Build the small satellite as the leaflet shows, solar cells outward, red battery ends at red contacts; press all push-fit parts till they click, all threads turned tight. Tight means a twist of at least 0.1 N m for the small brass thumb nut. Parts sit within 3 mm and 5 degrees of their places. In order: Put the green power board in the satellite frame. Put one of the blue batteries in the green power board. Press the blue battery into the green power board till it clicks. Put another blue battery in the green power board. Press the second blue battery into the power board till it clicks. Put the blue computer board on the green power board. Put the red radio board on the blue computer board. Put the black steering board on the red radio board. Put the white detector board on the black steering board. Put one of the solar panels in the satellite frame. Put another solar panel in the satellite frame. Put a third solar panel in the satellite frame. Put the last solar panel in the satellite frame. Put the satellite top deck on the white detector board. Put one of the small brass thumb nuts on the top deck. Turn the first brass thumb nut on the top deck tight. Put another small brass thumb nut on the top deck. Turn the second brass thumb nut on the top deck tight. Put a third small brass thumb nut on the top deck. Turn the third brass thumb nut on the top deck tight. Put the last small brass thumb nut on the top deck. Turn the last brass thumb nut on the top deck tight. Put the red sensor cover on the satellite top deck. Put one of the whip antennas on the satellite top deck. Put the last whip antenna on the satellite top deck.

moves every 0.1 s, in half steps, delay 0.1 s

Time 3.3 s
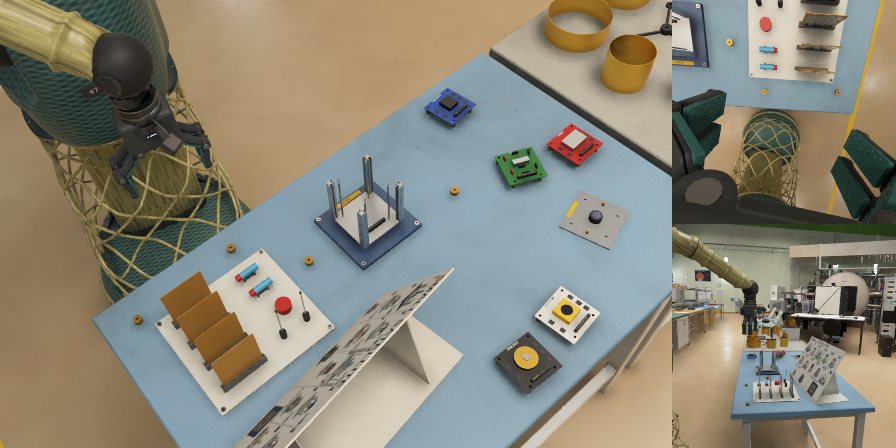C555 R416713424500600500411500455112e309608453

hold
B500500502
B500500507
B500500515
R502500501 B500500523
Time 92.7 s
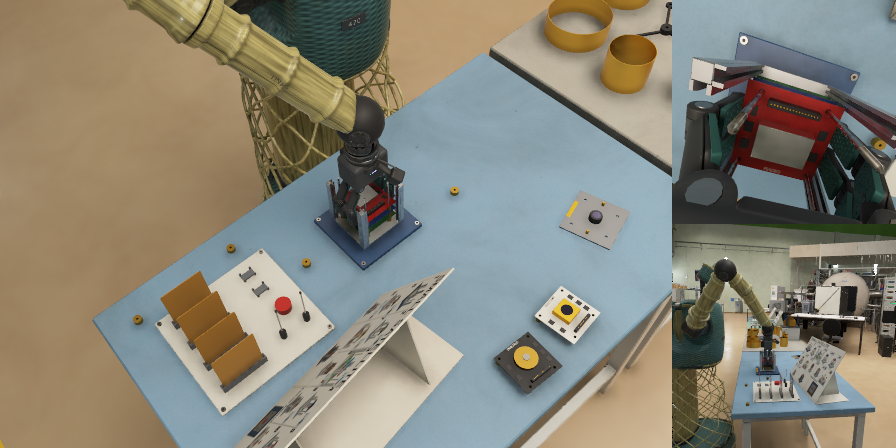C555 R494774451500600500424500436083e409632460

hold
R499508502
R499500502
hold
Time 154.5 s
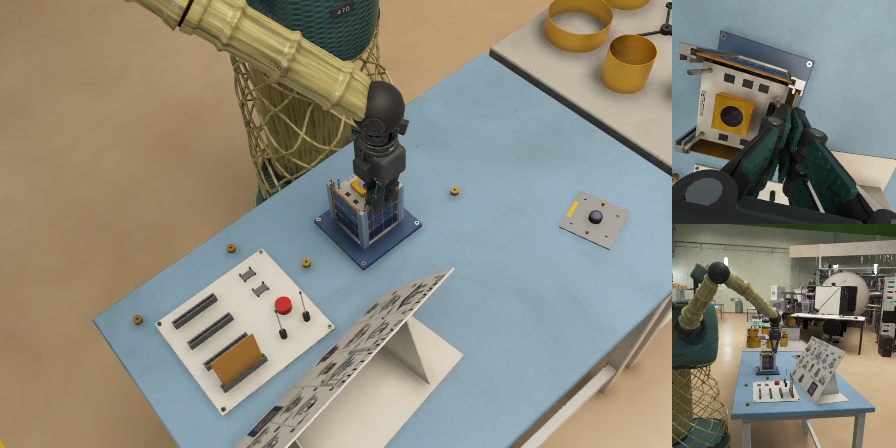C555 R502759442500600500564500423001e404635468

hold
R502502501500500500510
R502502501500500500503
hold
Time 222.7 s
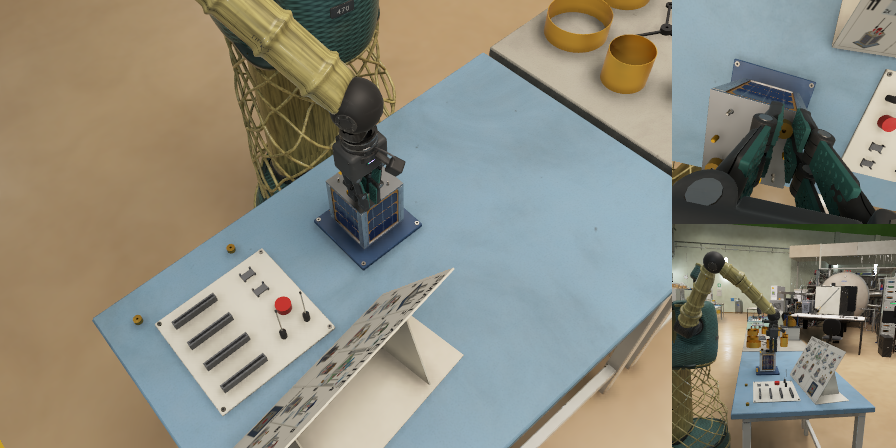C555 R494753440501600501410501456013e415617486

R500506500501622503500
R500506500501620503500
R500506500499620504500e599472558
R500506500499620504500
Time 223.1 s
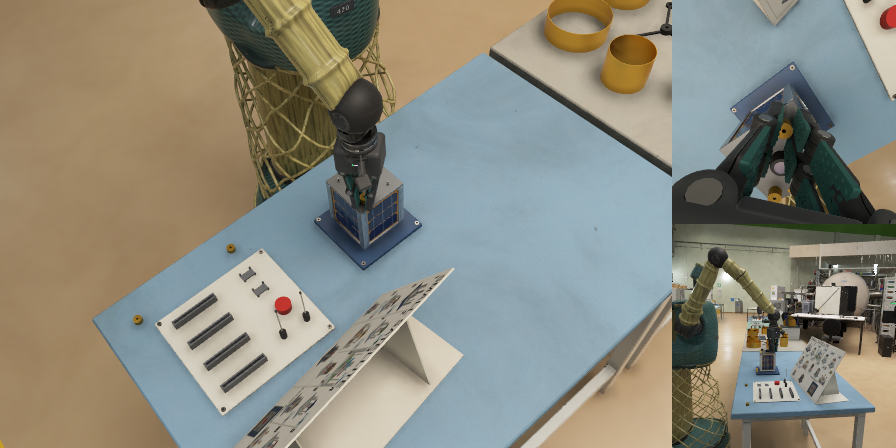C555 R494753440501600501405500532013e429610494

R500506500501620503500
R500506500501620503500e603490555
R500506500499620504500
R500506500499606504500e592502546
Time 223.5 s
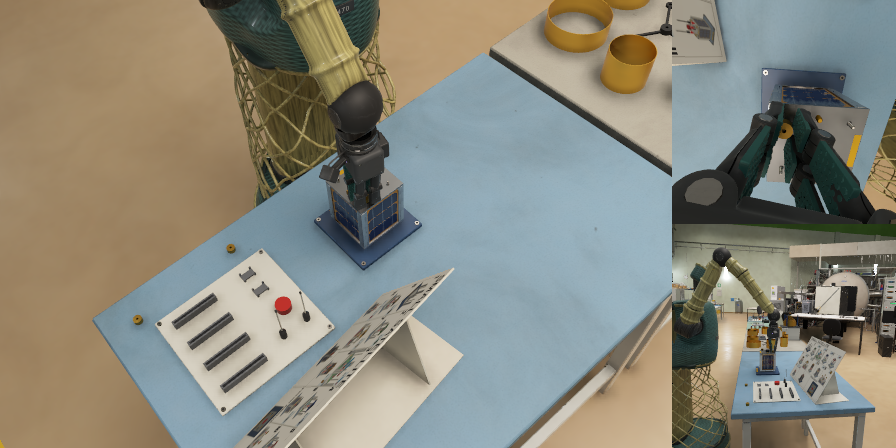C555 R494753439501600501465499594013e448607506

R501506498501562503500
hold
R500504500500504500500
hold
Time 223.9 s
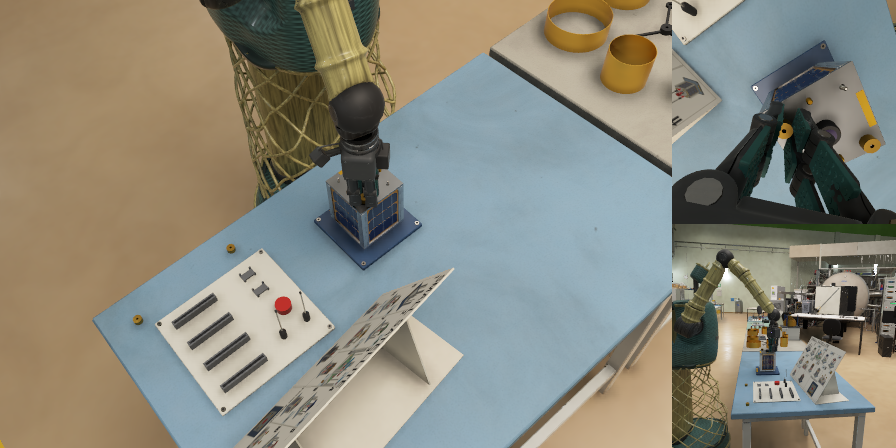C555 R494753439500600501514499599013e459607512

R500502500499500502510
R500490500500500500508
R500480500500486500500
R499484502500442500500
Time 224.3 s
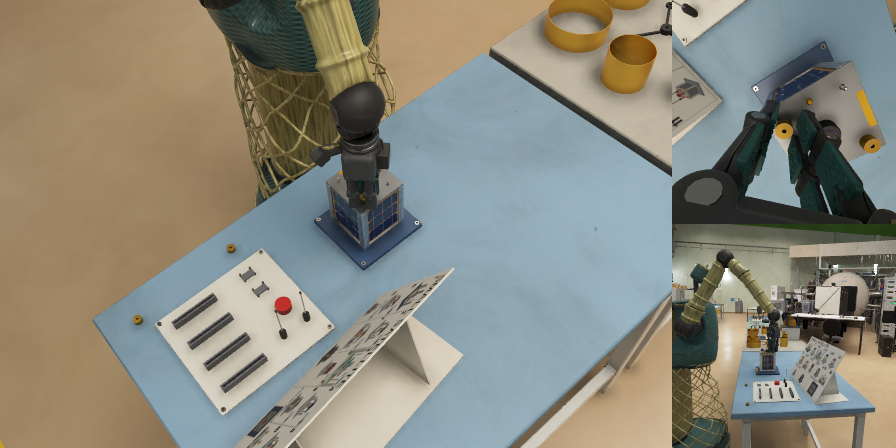C555 R494752439500600501514499599021e459606513

R501494503500400500500
R500500500501384498500e405504445
R501500498501382498500
R500500500500382500500e404518442
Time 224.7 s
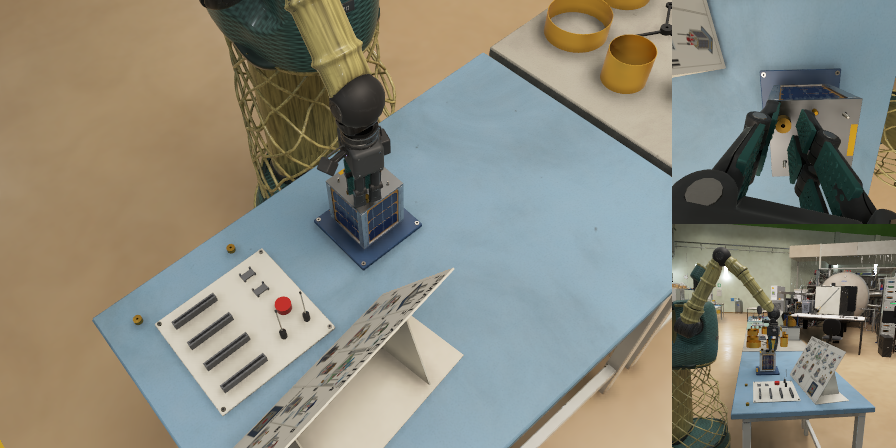C555 R494750440500600501444499583021e440606504

R502500501500382500500
R502500501501382498500
R500500500501382498500e410536441
R500500500500382500500
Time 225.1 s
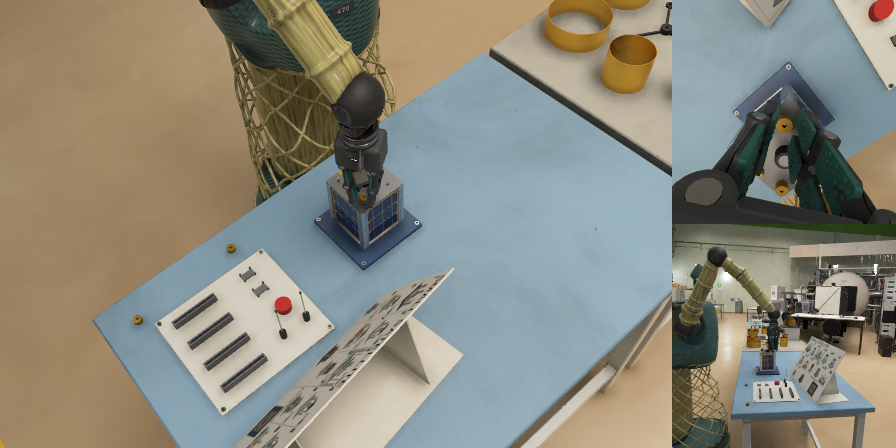C555 R494750440500600501402499519021e425610494

R500500500500382500500e417548444
R502500501501384498500
R500500500501384498500e425558446
R500500500500382500500
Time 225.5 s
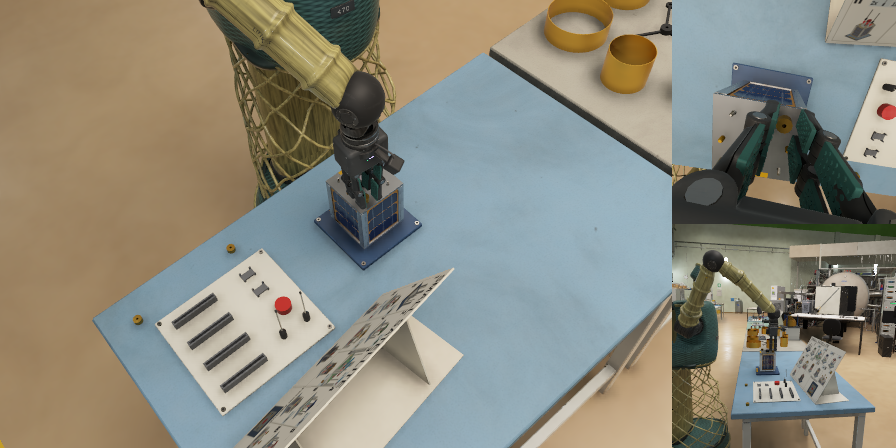C555 R494750440500600501423500436021e408621482

R501500503500382500500e441560452
R501500503501384498500
R500502500501386498500
R500502500500388500500e462554467
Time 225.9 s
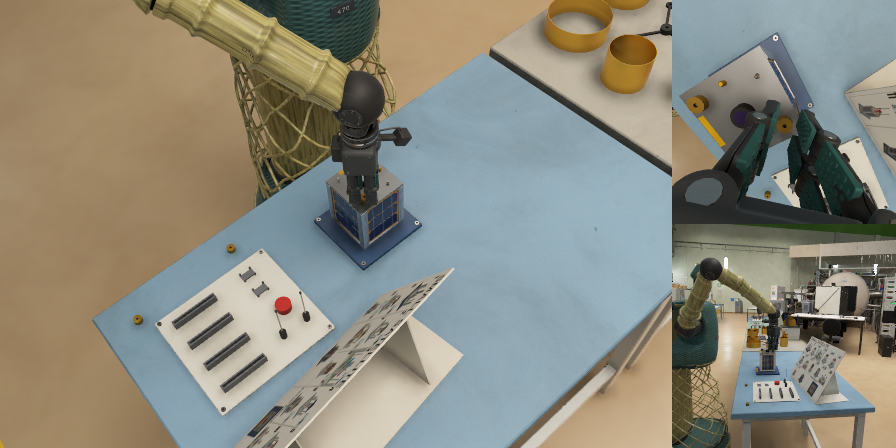C555 R494750440500600501511501401021e392636470

R503500502500388500500
R502500501501390498500
R500500500501392498500e472548474
R499500502500392500500
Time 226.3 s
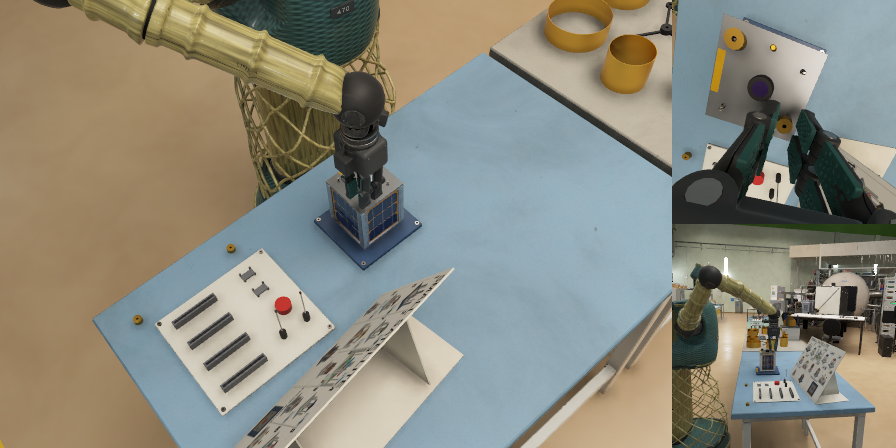C555 R494750440500600501575501433021e387644466

R502500501498392499500e479544478
R503500502501392498500
R501500503501394498500
R500506500500414500500e489532485
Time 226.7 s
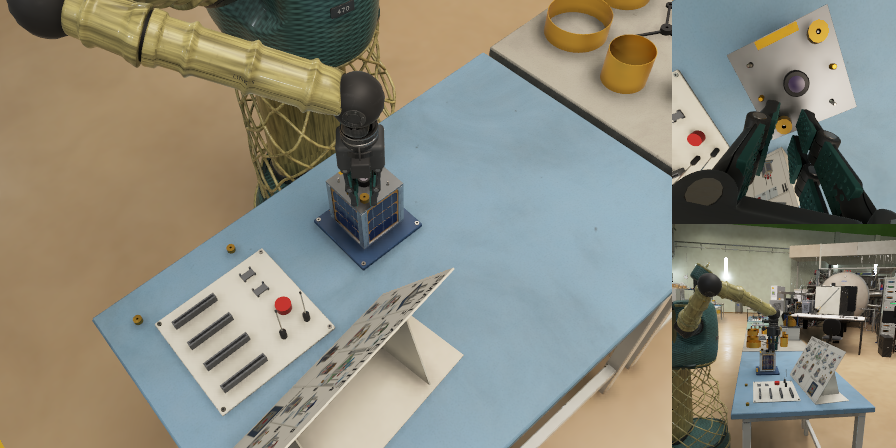C555 R494750440500600501598500518021e382655460

R500518500500454500500
R502522501500486500479
R502512501
hold
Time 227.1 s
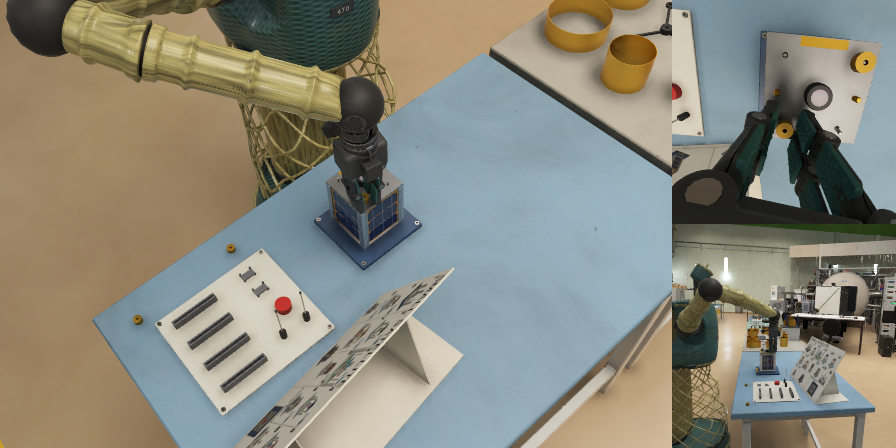C555 R494753440500600501588500547021e381658458

hold
R500498500500522500500
R502498501500564500500
R502498501500596500500e513470513
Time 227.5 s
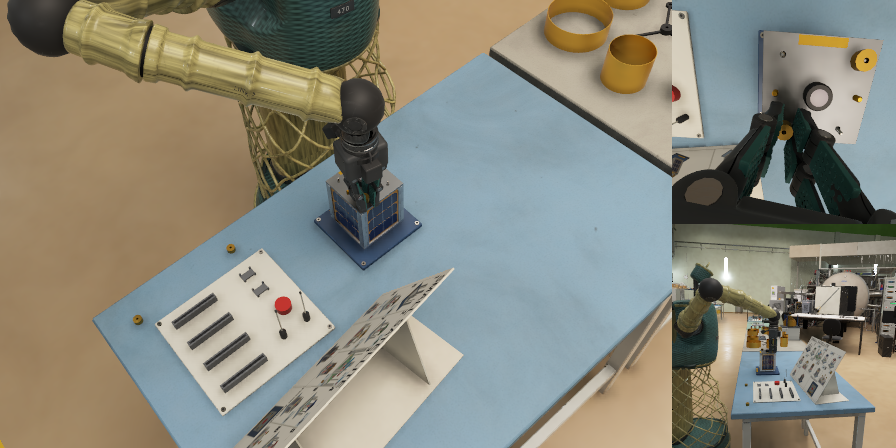C555 R494754440500600501593500536013e382656459

R500498500499606502500
R500498500499608502500e518462517
R500498500499608502500
R500498500502608501500
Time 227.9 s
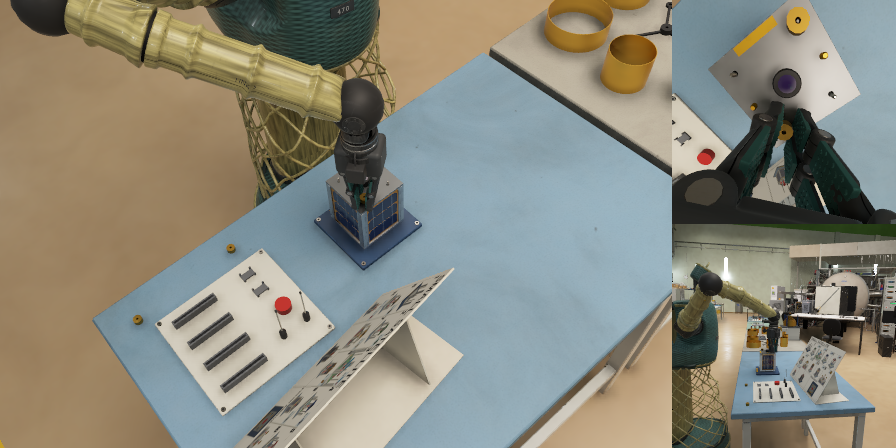C555 R494754440500600501595500468013e385650462

R500498500502610501500e527454524
R500498500501612503500
R500498500501612503500e536450529
R500498500501612503500
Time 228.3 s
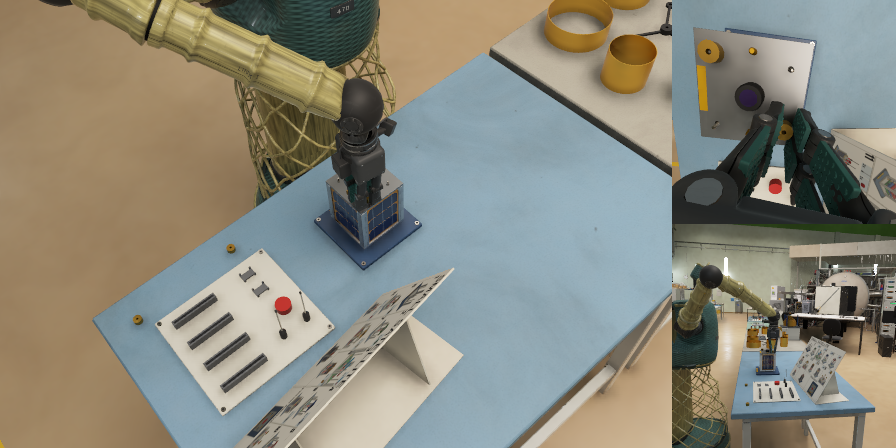C555 R494754440500600501531501405013e393638468

R499498502501614503500e546446536
R499498502501618503500
R499498502501618503500e560442543
R499498502501618503500
